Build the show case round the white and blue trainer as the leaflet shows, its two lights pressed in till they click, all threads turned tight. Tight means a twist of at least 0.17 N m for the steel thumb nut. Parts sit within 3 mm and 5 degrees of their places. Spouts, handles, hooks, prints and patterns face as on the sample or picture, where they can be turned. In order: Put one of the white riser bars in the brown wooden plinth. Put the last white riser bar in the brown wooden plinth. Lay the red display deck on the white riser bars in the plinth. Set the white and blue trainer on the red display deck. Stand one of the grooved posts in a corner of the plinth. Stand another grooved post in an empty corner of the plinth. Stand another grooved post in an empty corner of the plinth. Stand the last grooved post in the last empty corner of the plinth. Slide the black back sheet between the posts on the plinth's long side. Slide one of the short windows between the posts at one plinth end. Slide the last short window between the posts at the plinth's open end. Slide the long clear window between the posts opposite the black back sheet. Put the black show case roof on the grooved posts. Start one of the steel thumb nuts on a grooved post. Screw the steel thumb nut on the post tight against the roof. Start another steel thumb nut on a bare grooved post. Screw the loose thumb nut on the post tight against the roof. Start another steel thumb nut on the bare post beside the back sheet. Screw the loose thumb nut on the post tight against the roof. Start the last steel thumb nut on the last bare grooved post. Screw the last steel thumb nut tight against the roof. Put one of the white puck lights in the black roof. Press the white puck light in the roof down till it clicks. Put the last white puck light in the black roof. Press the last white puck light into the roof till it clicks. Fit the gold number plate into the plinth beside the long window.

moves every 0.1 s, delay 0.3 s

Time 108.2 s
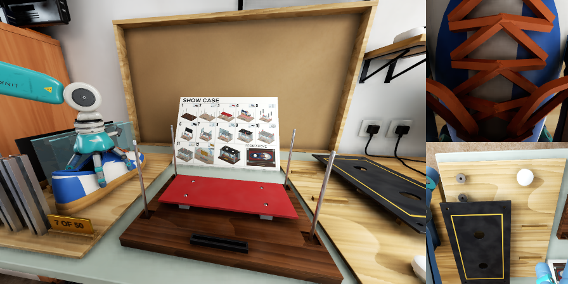C517 R598503277500600500442500581126t500429623i596500608m500571623r404500609e641452220 L420556339499600499579501561126t500570623i571500623m500424622r443500623e377480287 E512517

Li461500501m500525502r538500493
Li463501500m500518501r537501492
Li463502500m500518502r535501493
Li463502500m499519501r533502493
Li463503499m499519501r532502493
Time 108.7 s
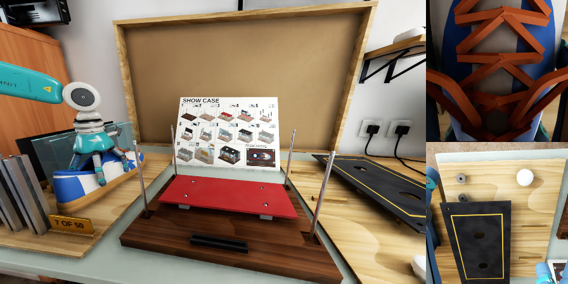C517 R598503277500600500442500581126t500429623i596500608m500571623r404500609e641452220 L420555339500600500579500561100t500558626i562500626m500445627r451500624e377480287 E512517

L500498500i464503499m499519501r532503493
L500488500i464504499m499518501r532503493
L500475500i464504499m499518501r532504493
L500462500i464505499m499518501r532504493
L500453499i464505499m499518501r532504493e498478496
L500451499i464505499m499518501r532505493e499478497
L500451499t500482501i464506499m499518501r532505493e498480495
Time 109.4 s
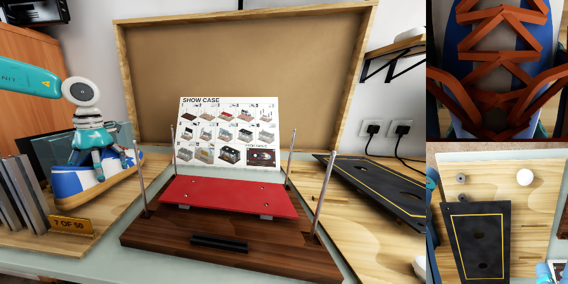C517 R598503277500600500442500581126t500429623i596500608m500571623r404500609e641452220 L420551339499600499579501561099t500557626i561500626m500445627r452500624e377478286 E512517

L500453499i464506499m499517501r532505493
L500452499i464506499m499517501r533506493
L500452499i464507499m499517501r532506493
L501453499t500481500i464507499m499516501r532506493
L502454499500501500500i464507499m499516501r532506493
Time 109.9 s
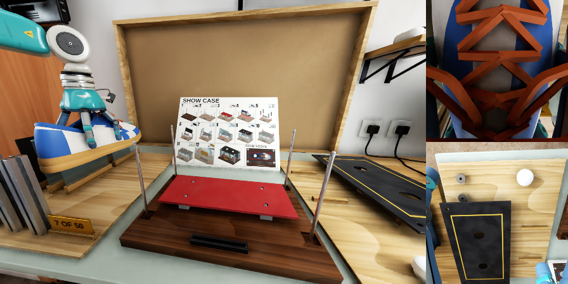C517 R598504277500600500442500581126t500429623i596500608m500571623r404500609e641452220 L420527339499600499579501561099t500557626i561500626m500445627r453500624e376467284 E512517

L506454498500503500500i464507499m499516501r532506493
L516464495500508500500i464508499m499515501r532507493
L527475493501514500500i464508499m499515501r532507493
L533486492501517500500i464508499m499515501r532507493
L534493492500518500500t500481500i464508499m499514501r532507493
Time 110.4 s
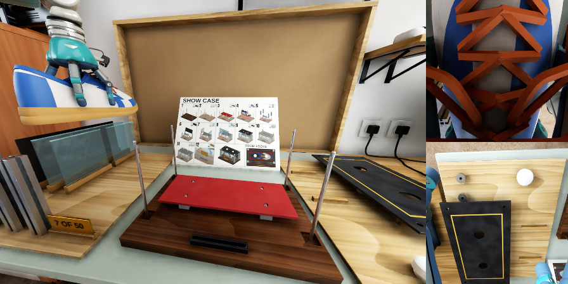C517 R598503277500600500442500581126t500429623i596500608m500571623r404500609e641452220 L422502339499600499581502559098t500557626i561500626m500445627r453500624e378460284 E512517

L533497492500519500500i464508499m499514501r532507493e515498512
L533498492500519499500t500480500i464509499m499514501r532508493e515497511
L533497492500518499500i464509499m499514501r532508493
L532497492501518499500i464509499m499513501r532508493
L531497492501519499500i464509499m499513501r532508493
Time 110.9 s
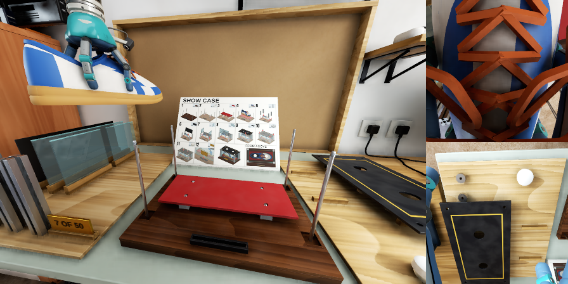C517 R598503277500600500442500581126t500429623i596500608m500571623r404500609e641452220 L438495336499600499595502531099t500556626i561500626m500444627r453500624e385457291 E512517

L531497492500519499500i464509499m499513501r532508493
L531497493500518499500t500480500i464509499m499512501r532508493
L531497493501518499500i464510499m499512501r532508493
L531497492501518499500t500479500i464510499m499512501r531509493
L531497492500518499500i464510499m499512501r531509493
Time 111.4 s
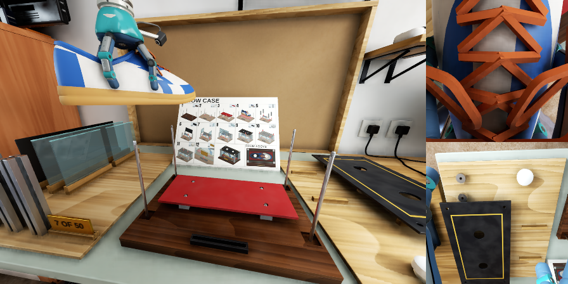C517 R598503277500600500442500581126t500429623i596500608m500571623r404500609e641452220 L456495332500600499600500496099t500556626i561500626m500444627r454500624e395458298 E512517

L531497492500518500500i464510499m499511501r531509493
L531497492500519500500i464510499m499511501r531509493
L532497492500519499500t500479500i464510499m499511501r531509493
L532497492500518499500i464511499m499511501r531509493
L532497492501518499500i464511499m499512501r531509493
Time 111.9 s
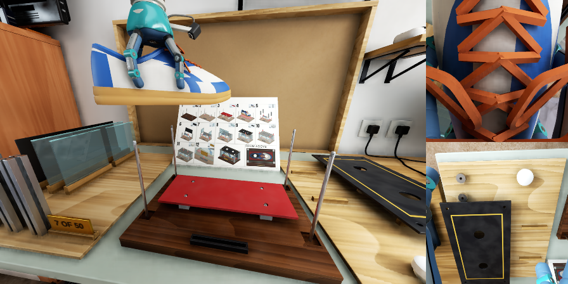C517 R598503277500600500442500581126t500429623i596500608m500571623r404500609e641452220 L473495329500600499592500462099t500556626i561500626m500444627r454500624e408458304 E512517

L533497492501518499500i464511499m499512501r531509493
L533503492500518499500i464511499m499512501r531509493
L531511492500517499500i464511499r531509494
L521525494500511499500t500478500i464512499r531509494
L511537497500506499500i464512499r531509494
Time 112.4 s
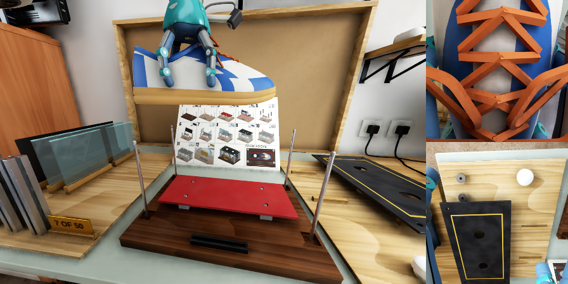C517 R598503277500600500442500581126t500429623i596500608m500571623r404500609e641452220 L491495325500600499573499431099t500556626i561500626m500444627r454500624e424458307 E512517

L503542499i464512499r531508493
L500542499i464512499r531508493
L500542499i464513499r531508493
L500542499i464513499r530508493
L499542499i464513499r530508493
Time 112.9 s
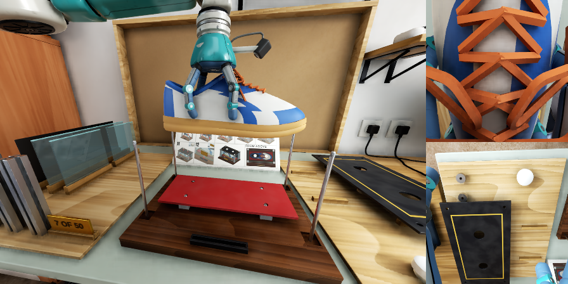C517 R598503277500600500442500581126t500429623i596500608m500571623r404500609e641452220 L502511323500600498559498419099t500556626i561500626m500444627r454500624e432467309 E512517

L499540499i464513498r530508493
L500532499i464513498m500511501r530508493
L500522499i464514498r530508493
L500510499i464514498r530508493
Li464514499r530508494
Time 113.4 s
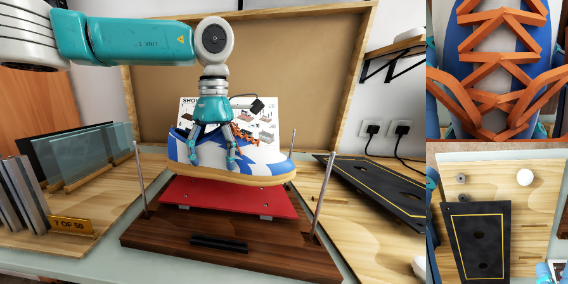C517 R598503277500600500442500581126t500429623i596500608m500571623r404500609e641452220 L501536323500600498559498419099t500556626i561500626m500444627r454500624e430480310 E512517

Li464514499r530508494
Li464514499r530508494
Li464514499r530508494
Li464515498r530508493
Li464515498r530508493
L499496499i464515499r530508494
Li464515499r530508494
L500497499i464515499r530508494
Li464515499r530508494
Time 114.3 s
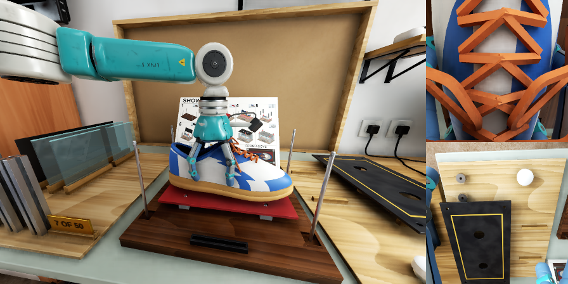C517 R598503277500600500442500581126t500429623i596500608m500571623r404500609e641452220 L501542323501600498559498419099t500556626i561500625m500443627r455500625e431484310 E512517

Li464515499r530508494
L500499499i464515499r530508494
L499502499499500500500i464515499r530508494
L499505499i464515499r530508494
L499505500499500500500i464514498r530508493
L499504500i464514499r530508494
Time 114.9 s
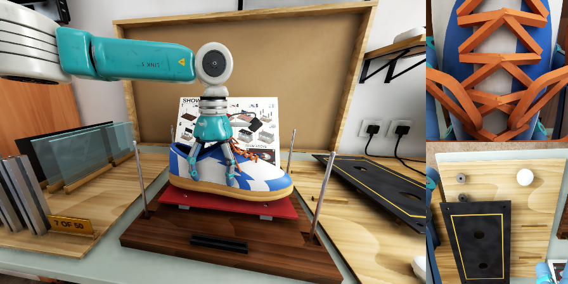C517 R598503277500600500442500581126t500429623i596500608m500571623r404500609e641452220 L501543323501600498559498419099t500556626i561500625m500443627r455500625e431484310 E512517

L500503499i464514499r529508494
L500502499i464514499r529508494
Li464514499r529508494
Li463514499r529508494
Li463514499m501512502r529508494
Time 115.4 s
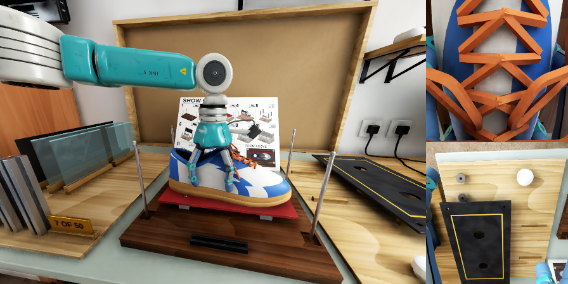C517 R598503277500600500442500581126t500429623i596500608m500571623r404500609e641452220 L501546323500600497559497419099t500556626i561500625m500443627r455500625e431486310 E512517

Li464514499m501512502r529508494
L500500499t500489501i480505502m500506501r515503498
Lt500499500i500500501m500500499r501500500
Lt500501500i501500500m500499500r499500500
Lt500502500i502500500m500498501r498500500
Lt500502500i502500500m500497501r498500500
Lt500509499i508500498m500490498r488500500
Lt500517495i520500490m500477489r470500495
Lt500522491i526500484m500470483r464500490
Lt500514494i516500490m500477486r480500494
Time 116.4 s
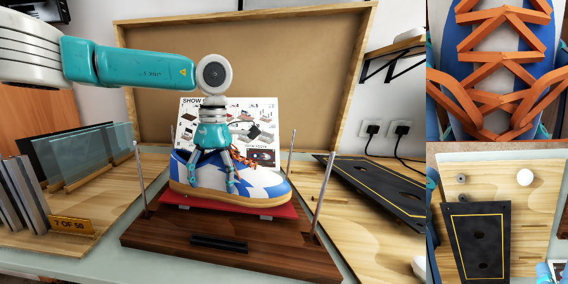C517 R598503277500600500442500581126t500429623i596500608m500571623r404500609e641452220 L501546323500600497559497419110t500560626i566500625m500437626r450500625e431486310 E512517

Lt500505497i504500497m500493495r495500497
Lt500499501i495500504m500504503r503500501
Lt500498501i493500506m500508506
Li493500505m500509506
hold
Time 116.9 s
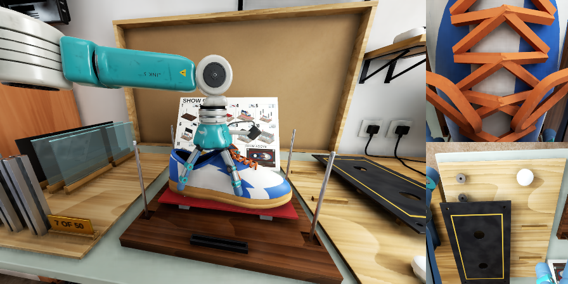C517 R598503277500600500442500581126t500429623i596500608m500571623r404500609e641452220 L501547323500600497559497419126t500581618i587500614m500410613r419500619e431487310 E512517

hold
L499489499
L500478499
L500468499
L500461499
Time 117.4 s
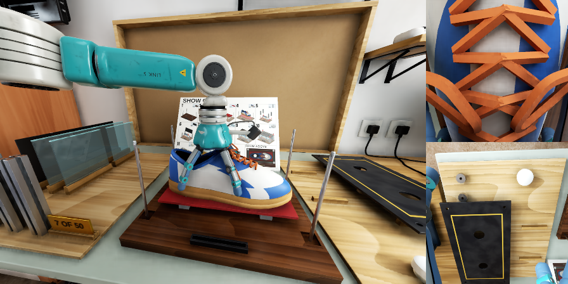C517 R598503277500600500442500581126t500429623i596500608m500571623r404500609e641452220 L501546323500600497559497419126t500580619i580500619m500420619r420500619e431487310 E512517

L500457499
L500456499
L500456499
L500458499
L500467499
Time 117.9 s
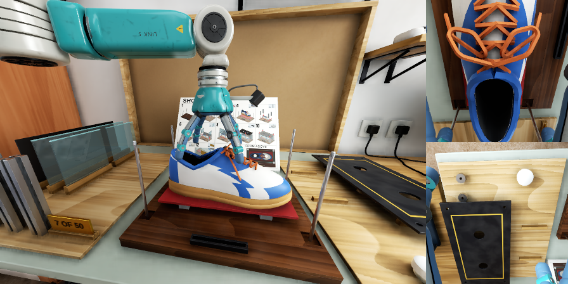C517 R598503277500600500442500581126t500429623i596500608m500571623r404500609e641452220 L501527323501600497559497419126t500580619i580500619m500420619r420500619e430477310 E512517

L500476499
L499487499
hold
L500498500
hold
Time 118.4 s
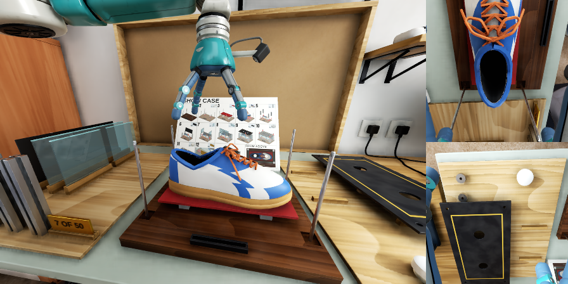C517 R598503277500600500442500581126t500429623i596500608m500571623r404500609e641452220 L501510323500600497559497419126t500580619i580500619m500420619r420500619e431467309 E512517

L500499499
Lt500499501i499500501m500501501r501500501
Lt500497502i497500502m500504502r503500502
Lt500494503i494500503m500506503r506500503
Lt500494503i494500503m500506503r506500503
hold
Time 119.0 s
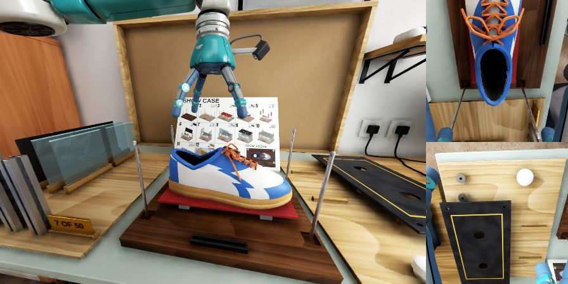C517 R598503277500600500442500581126t500429623i596500608m500571623r404500609e641452220 L501509323500600497559497419126t500579620i580500620m500420620r420500620e431467309 E512517

hold
hold
hold
Le499494499
Le499487498
Le500481497
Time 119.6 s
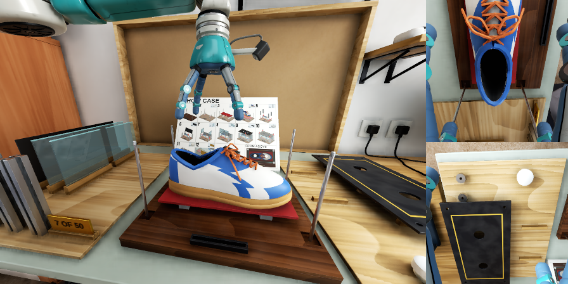C517 R598503277500600500442500581126t500429623i596500608m500571623r404500609e641452220 L501509323500600497559497419126t500573623i573500623m500427623r427500623e431467309 E512517

Le499476495
L500498499e500475494
Le501478494
hold
Le501496499
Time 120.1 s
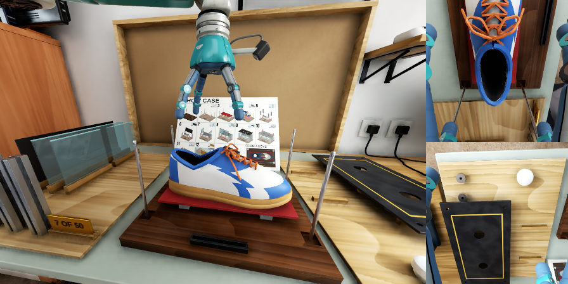C517 R598503277500600500442500581126t500429623i596500608m500571623r404500609e641451220 L501509323500600497559497419126t500573623i573500623m500427623r427500623e431458308 E512517

hold
hold
L490500497500498500500t500498500i498500500m500502500r502500500
L478502494500494500500t500490500i489500500m500511500r511500500
L465504492500491500500t500489500i488500500m500512500r512500500
